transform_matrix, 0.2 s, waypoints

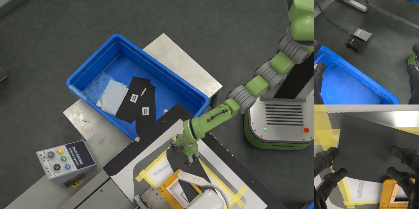R 491 -651 460, 13 -14 -98, 71 71 -1, 71, tips 18 -48 147, 18 40 146, -18 40 146, -18 -40 146. L 643 -28 430, -11 -73 -67, -98 19 -6, 126, tips 18 74 147, 18 -74 147, -18 -74 147, -18 74 147. Camera 873 -669 1926, -38 -7 -92, -5 100 -5
right matrix: -0.697 0.705 0.130 0.491 0.691 0.709 -0.141 -0.651 -0.192 -0.008 -0.981 0.460; gripper: 0.071; thumb: 0.018 -0.048 0.147; index: 0.018 0.040 0.146; middle: -0.018 0.040 0.146; ring: -0.018 -0.040 0.146
left matrix: -0.173 -0.979 -0.107 0.643 -0.652 0.195 -0.733 -0.028 0.739 -0.057 -0.672 0.430; gripper: 0.126; thumb: 0.018 0.074 0.147; index: 0.018 -0.074 0.147; middle: -0.018 -0.074 0.147; ring: -0.018 0.074 0.147

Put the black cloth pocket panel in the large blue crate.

right matrix: -0.703 0.705 0.097 0.507 0.695 0.709 -0.120 -0.641 -0.153 -0.017 -0.988 0.459; gripper: 0.070; thumb: 0.018 -0.043 0.146; index: 0.018 0.043 0.147; middle: -0.018 0.043 0.147; ring: -0.018 -0.043 0.147
left matrix: -0.173 -0.979 -0.106 0.643 -0.651 0.195 -0.734 -0.028 0.739 -0.058 -0.671 0.430
